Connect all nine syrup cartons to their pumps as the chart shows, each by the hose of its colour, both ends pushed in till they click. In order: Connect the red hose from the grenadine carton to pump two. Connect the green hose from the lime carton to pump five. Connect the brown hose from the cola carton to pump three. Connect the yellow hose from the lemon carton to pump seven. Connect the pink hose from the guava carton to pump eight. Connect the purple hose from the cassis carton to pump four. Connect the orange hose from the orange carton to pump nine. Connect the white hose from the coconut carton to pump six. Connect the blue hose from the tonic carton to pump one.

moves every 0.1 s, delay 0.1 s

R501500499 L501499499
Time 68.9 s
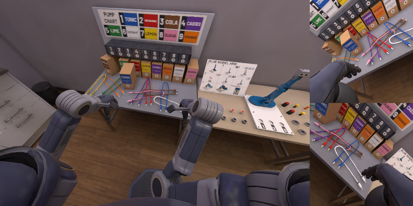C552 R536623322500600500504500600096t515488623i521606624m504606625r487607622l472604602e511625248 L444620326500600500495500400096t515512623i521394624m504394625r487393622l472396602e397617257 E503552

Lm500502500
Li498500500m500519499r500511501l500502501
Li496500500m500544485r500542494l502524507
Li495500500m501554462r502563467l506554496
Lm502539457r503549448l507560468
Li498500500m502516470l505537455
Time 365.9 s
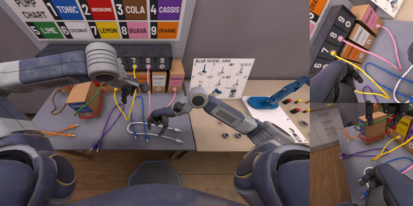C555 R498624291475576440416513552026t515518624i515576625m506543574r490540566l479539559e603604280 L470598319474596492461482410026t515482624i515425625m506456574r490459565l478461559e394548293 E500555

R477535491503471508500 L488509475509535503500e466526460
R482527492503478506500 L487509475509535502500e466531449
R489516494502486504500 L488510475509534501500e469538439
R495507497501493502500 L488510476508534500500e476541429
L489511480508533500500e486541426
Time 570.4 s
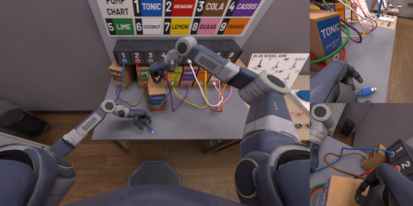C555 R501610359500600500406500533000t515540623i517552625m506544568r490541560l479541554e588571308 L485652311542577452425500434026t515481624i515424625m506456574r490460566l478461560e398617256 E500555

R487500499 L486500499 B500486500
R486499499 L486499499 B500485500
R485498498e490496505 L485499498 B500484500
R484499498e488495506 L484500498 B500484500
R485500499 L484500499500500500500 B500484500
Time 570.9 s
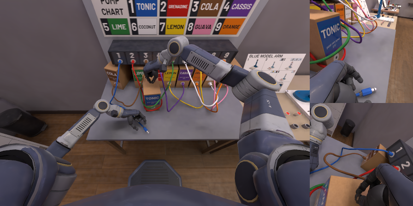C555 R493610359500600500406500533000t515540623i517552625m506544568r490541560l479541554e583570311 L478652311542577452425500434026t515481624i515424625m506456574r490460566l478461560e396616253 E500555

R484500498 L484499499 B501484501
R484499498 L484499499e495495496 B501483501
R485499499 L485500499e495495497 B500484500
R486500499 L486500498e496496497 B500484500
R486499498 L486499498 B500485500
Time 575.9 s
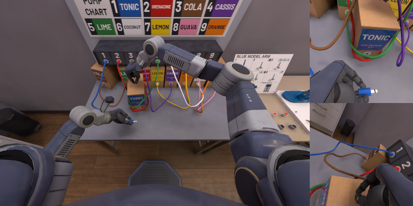C555 R471610358500600500406500533000t515540623i517552625m506544568r490541560l479541554e565568316 L465638311571569486529453417004t514468624i516443625m506455563r490458556l478459551e396616233 E500555

L508501499498467500500e520516498
L510508500504467504500t505467486i507534483e510509505
L511513501507467508500t504474491i505527488r500499499e506506520
L512516502508467510500t504472489i505530486e523518526
L512516503508466511500t506468487i507532483
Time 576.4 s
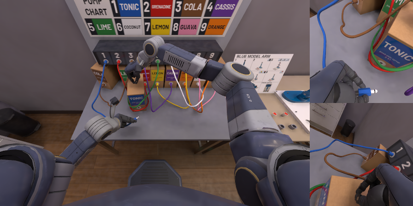C555 R471610358500600500406500533000t515540623i517552625m506544568r490541560l479541554e565568316 L470640314562571534577456453005t513469624i516443626m506455562r490457556l478458551e406625240 E500555

L514516504506465512500t506465485i507535481
L514516504504465512500
L512516505503470511500
L509515508501477509500
L504513511500487505500t507468487i506532484
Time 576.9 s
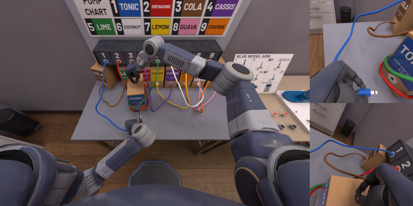C555 R471610358500600500406500533000t515540623i517552625m506544568r490541560l479541554e564567316 L475649318516574565597476504005t511469624i516444626m506455562r490457555l478458551e445637238 E500555

L499511512500495502500t508465485i507534481
L497506508t508467486i506533483
Lt508469488i506530485
Lt507473490i505527487
Lt506481495i503519493l500499499
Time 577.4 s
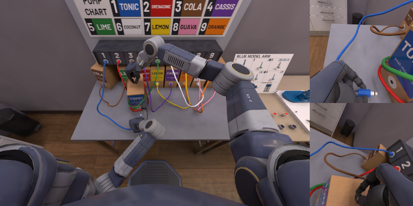C555 R471610358500600500406500533000t515540623i517552625m506544568r490541560l479541554e564567316 L475653322508575566597479511005t510469624i516444626m506455562r490457555l478458551e452637236 E500555

hold
hold
Ll501500501
hold
hold
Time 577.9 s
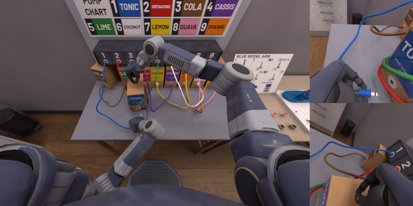C555 R471610358500600500406500533000t515540623i517552625m506544568r490541560l479541554e564567316 L475653322508575566597479511005t510469625i518444627m506455562r490457555l478458551e451637236 E500555

hold
R500501499 L500500500500498500500
R500502499 L500500501500496500500
R500505499 L500500502500492499500e527496493
R500507499 L500500503500489498500
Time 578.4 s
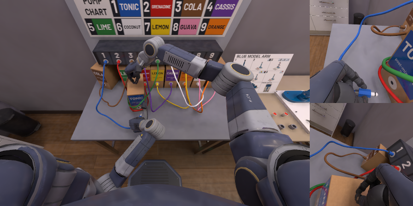C555 R471611358500600500406500533000t515540623i517552625m506544568r490541560l479541554e564568316 L474653323505575566597479516005t510469625i518444627m506455562r490457555l478458551e457636235 E500555

R501508498 L500500504500488498500e539492494
R501506499 L499500505501487499500e541489496
R500504499 L499500504501487499500e539487499
L499499503500488499500
L499499503500491499500
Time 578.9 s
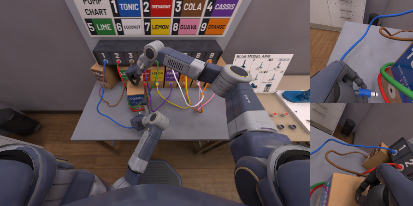C555 R471614358500600500406500533000t515540623i517552625m506544568r490541560l479541554e564570316 L474653325493575566590477536005t510469625i518444627m506455562r490457555l478458551e474632233 E500555

L500500502500494499500e516493503
L500500500
hold
hold
hold
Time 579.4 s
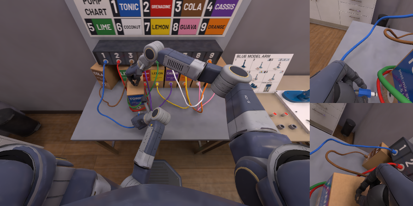C555 R471614358500600500406500533000t515540623i517552625m506544568r490541560l479541554e564570316 L473653326488575565586476544005t510469625i518444627m506455562r490457555l478458551e481629234 E500555

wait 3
R499501498
R499505498
R499507499
R500505499
R501505499
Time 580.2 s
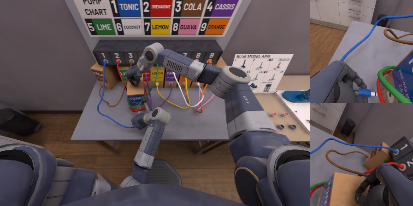C555 R470616358500600500406500533000t515540623i517551625m506544568r490541560l479541554e564571316 L473653326488575565586476544005t510469625i518444627m506455562r490457555l478458551e481629234 E500555

R501506499
R501507499t501509497i501493497l500499501
R501508499t502521492i503481491
Rt504532484i506470483m500500498r500501498l500500499
R501508499i506470483m500500497l500501498
Rr500501497
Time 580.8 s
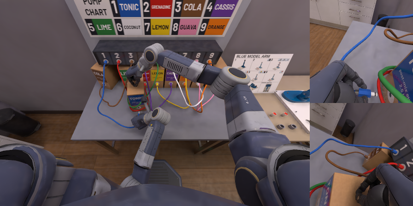C555 R470616359499600500406499533000t513542623i517550625m506544568r490541560l479540555e564572316 L473654327488575565586476544005t510469625i518444627m506455562r490457555l478458551e481629235 E500555

Rt507530485i506471483m500500497l500501498
Rm500501498r499501498l500501498
Rm500501498
hold
R502509498r500501499 L499499502
